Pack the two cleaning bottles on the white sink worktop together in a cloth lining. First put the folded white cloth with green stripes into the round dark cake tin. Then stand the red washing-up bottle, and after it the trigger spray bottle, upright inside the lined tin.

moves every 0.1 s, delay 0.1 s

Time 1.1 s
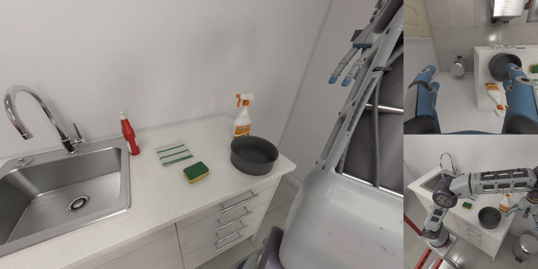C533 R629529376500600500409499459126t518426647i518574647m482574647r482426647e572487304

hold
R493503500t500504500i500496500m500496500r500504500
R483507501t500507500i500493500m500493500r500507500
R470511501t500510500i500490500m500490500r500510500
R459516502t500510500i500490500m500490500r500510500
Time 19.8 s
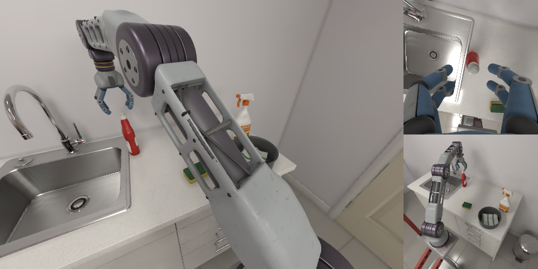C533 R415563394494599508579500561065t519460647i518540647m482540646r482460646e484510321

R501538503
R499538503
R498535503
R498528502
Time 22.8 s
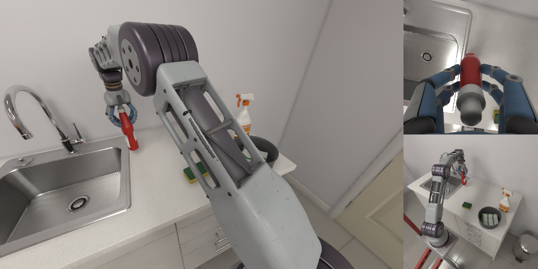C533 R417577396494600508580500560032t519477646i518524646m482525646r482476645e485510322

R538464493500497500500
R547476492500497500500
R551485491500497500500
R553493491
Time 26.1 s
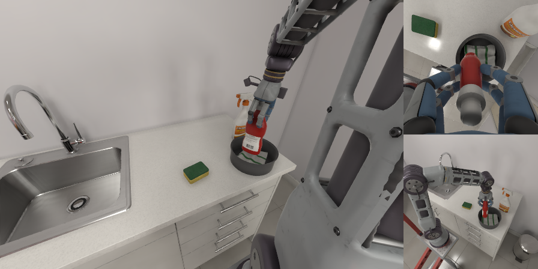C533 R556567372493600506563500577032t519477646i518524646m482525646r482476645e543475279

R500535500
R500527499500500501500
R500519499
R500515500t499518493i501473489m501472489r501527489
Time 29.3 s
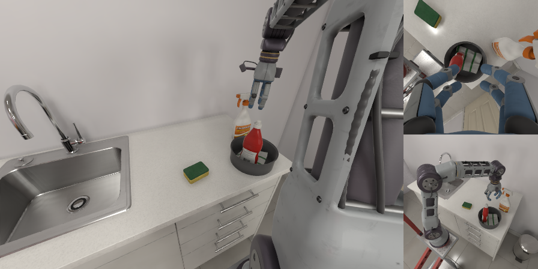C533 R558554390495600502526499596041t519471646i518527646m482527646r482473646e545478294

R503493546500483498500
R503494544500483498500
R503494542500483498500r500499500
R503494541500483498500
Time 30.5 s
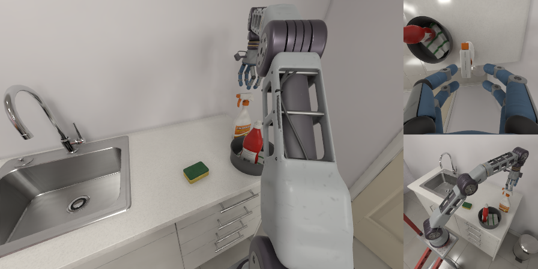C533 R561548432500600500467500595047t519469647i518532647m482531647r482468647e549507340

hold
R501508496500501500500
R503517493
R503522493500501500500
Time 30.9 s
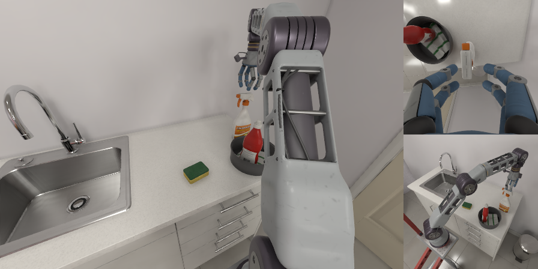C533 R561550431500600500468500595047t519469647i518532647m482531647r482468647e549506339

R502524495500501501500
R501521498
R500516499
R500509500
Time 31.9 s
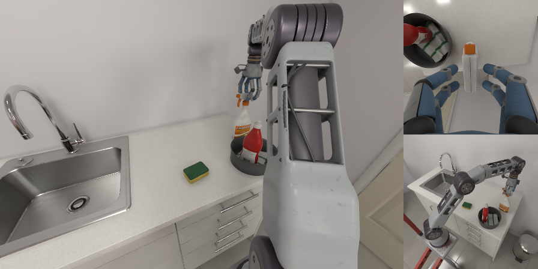C533 R562561429500600500469500595044t519470647i518530647m482530647r482470647e549502335

Rt500511500i500488500m500488500r500512500
Rt500511500i500488500m500488500r500512500
Rt500508497i500488496m500488496r500512496
Rt499519491i500473487m500473487r500527487
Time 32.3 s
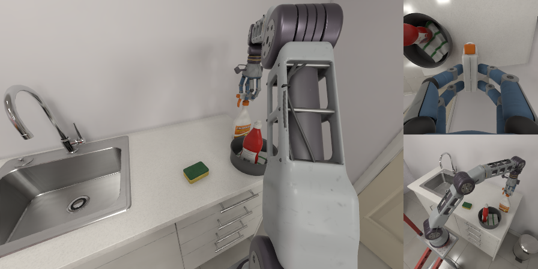C533 R562561429500600500469500595021t519482647i518519647m482519647r482481647e549502335

Rt499529483i500459473m500459473r500541473
Rt500531482i500458472m500458472r500543472
hold
Rr500541473
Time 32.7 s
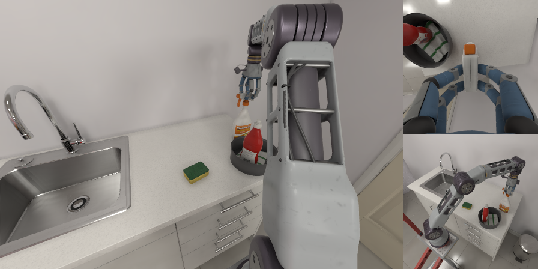C533 R562561429500600500469500595017t518483646i518517646m482516646r482483646e549502335

hold
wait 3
R499498500
hold
hold
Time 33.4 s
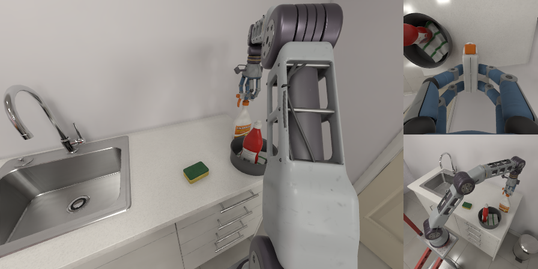C533 R561561429500600500469500595017t519484646i518517646m482516646r482483646e549502335

hold
R500488499
R500476499500501500500
R501465497500503500500
R501461495500505500500
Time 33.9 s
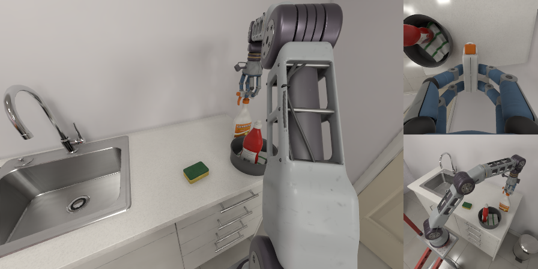C533 R561557429500600500470500595017t519484646i518517646m482516646r482483646e549502335

R502466493500510500500
R502475490500515500500
R503482487500517500500
R504483484500518500500
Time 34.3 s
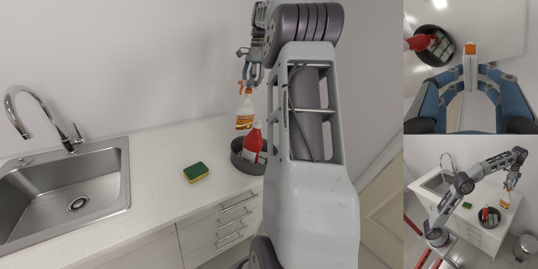C533 R562544426500600500484500599017t519484646i518517646m482516646r482483646e549501334

R504485481499518500500
R504487478500518500500
R505488475500517501500
R506490473500517501500
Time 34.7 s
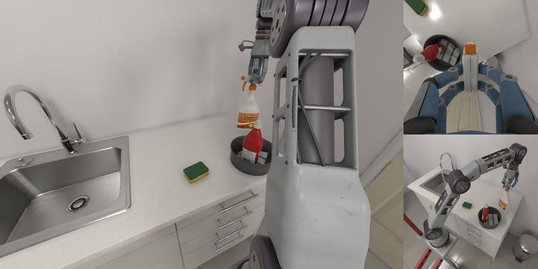C533 R564539418500600500511500599017t519484646i518517646m482516646r482483646e549495326

R507492470500518500500
R508493467500518500500
R508495466500517500500
R508496466500517500500
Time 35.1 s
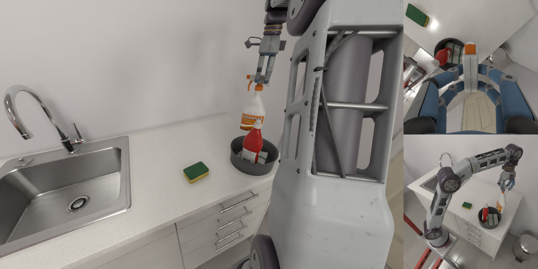C533 R567536406500600500536500593017t519484646i518517646m482516646r482483646e549486313

R507496468500517500500
R506497472499515500500
R504498480499511500500
R503498486500508500500
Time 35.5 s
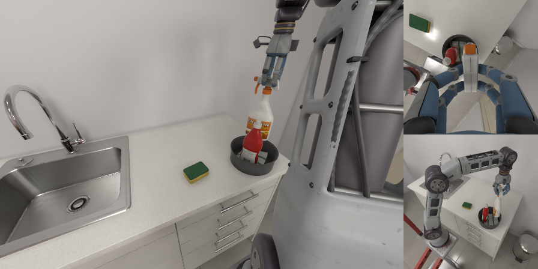C533 R570536392500600500558500582017t519484646i518517646m482516646r482483646e548480300

R502497493
hold
hold
hold
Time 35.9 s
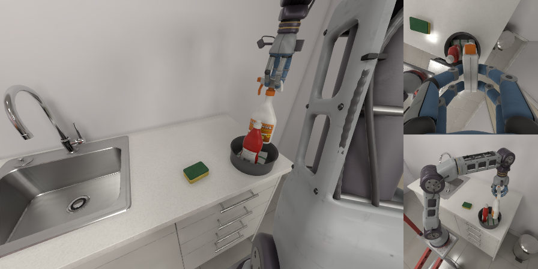C533 R571536388500600500564500577017t519484646i518517646m482516646r482483646e548479296

hold
hold
R500498500
R500499500
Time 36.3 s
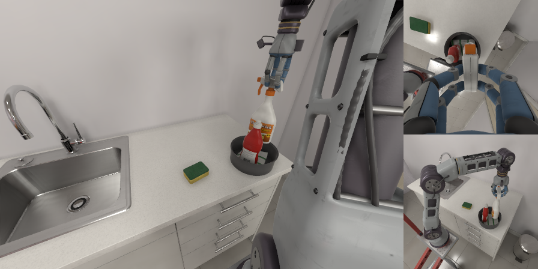C533 R571536388500600500563500577017t519484646i518517646m482516646r482483646e548479297

hold
hold
hold
R500508500
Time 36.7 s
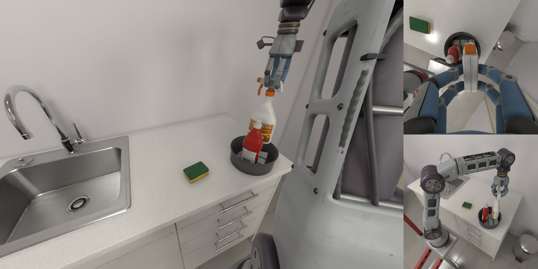C533 R571536389500600500563500577017t519484646i518517646m482516646r482483646e548479297

R500520500501500501500
R500532500
R500537499
R499535500
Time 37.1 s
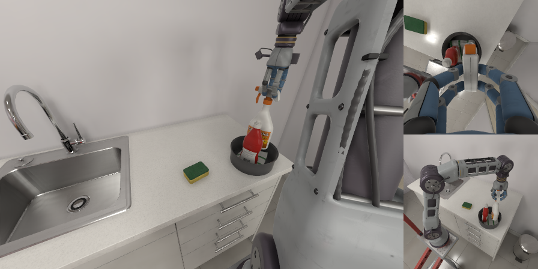C533 R571547389499600501563500577017t519484646i518517646m482516646r482483646e548479296

R500527500
R500519500
R500514499t500523489i500466481m500466481r500533482
R500507500t500508497i500487496m500487496r500512496
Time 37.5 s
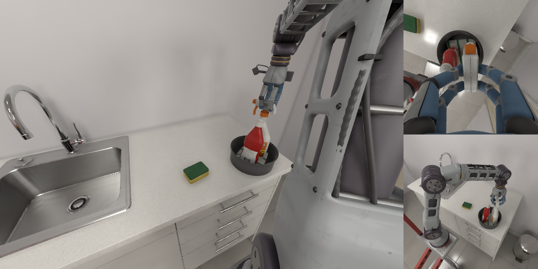C533 R571559389499600501563500577017t519484645i518517646m482516646r482483646e548479297

Rt500499500i500500501m500500501r500500501
Ri500501500m500501500r500499500
hold
Rt500500499i500500499m500500499r500500499
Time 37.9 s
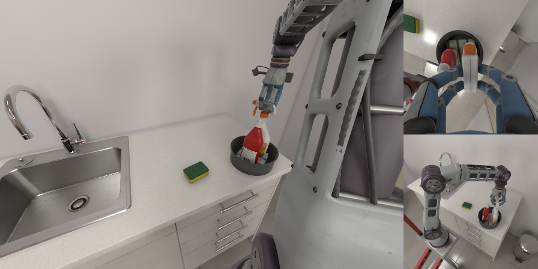C533 R571559389500600501563500577021t519481646i518519647m482518647r482481647e548479297

Rt500498500i500502500m500502500r500498500
Rt500494500i500506500m500506500r500495500
Rt500493501i500507500m500507500r500494500
Rt500495501i500505500m500505500r500496500
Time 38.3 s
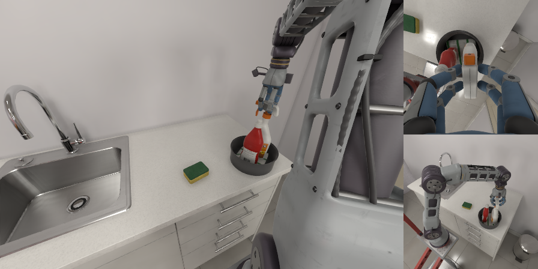C533 R571560389499600501563500577028t519478646i518522646m482522646r482478646e548479298

Rt500499500i500502500m500502500
hold
Rt500501500
hold
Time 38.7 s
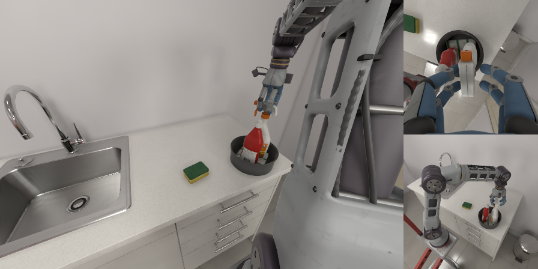C533 R571560389499600501563500577034t519475646i518525646m482525646r482475646e548480298

hold
R500490500t500495500i500504500m500504500r500496500
R500479499t500492500i500508500m500508500r500492500
R499467498t500489500i500511500m500511500r500489500
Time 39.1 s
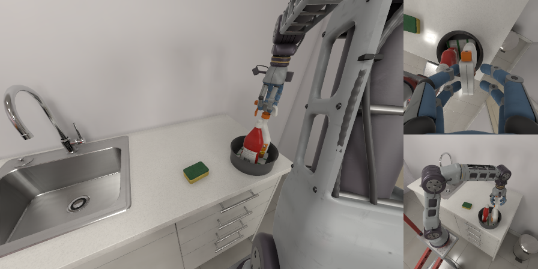C533 R571557389499600501563500577038t519473646i518527646m482527646r482473646e548479297

R499460496t500489500i500512500m500512500r500488500
R497457488t500489500i500511500m500512500r500488500
R495459479i500508500r500492500
R493464474
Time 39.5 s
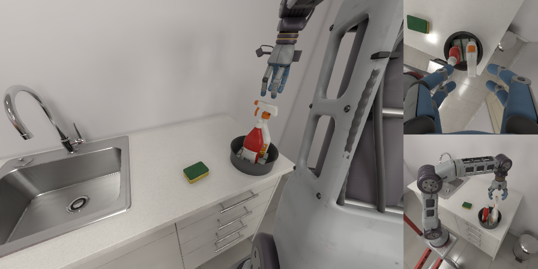C533 R570540385499600501563500577064t519460646i518540647m482540647r482460646e547478294

R493470473
R495478478
R497486486
R499494494
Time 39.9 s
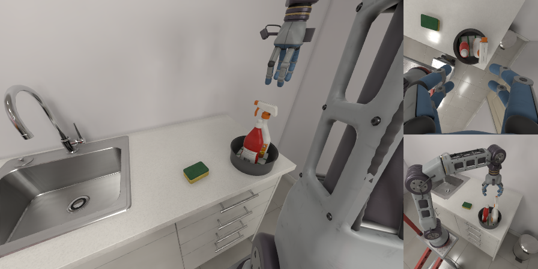C533 R567529375499600501563500577070t519457646i518543646m482543646r482457646e544475283

hold
R500500500
hold
hold
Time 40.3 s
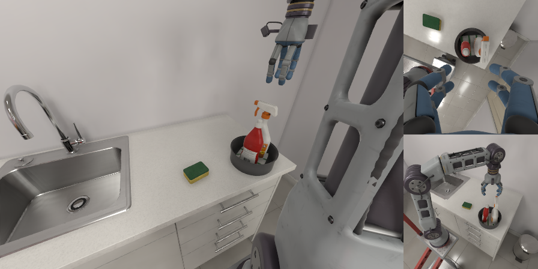C533 R567527374499600501563500577070t519457646i518543646m482543646r482457646e544475282

hold
hold
hold
hold
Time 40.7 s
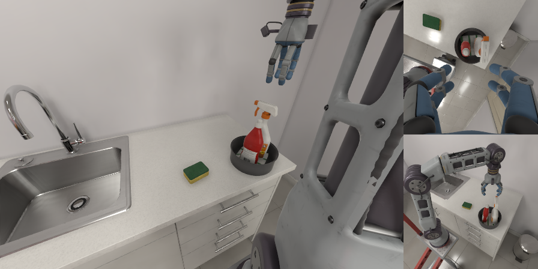C533 R567528374499600501563500577070t519457646i518543646m482543646r482457646e544475282

hold
hold
hold
hold
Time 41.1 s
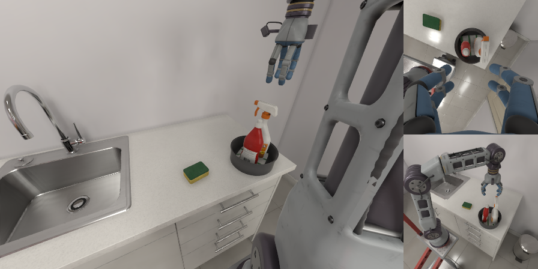C533 R567528374499600501563500577070t519457646i518543646m482543646r482457646e544475282

done
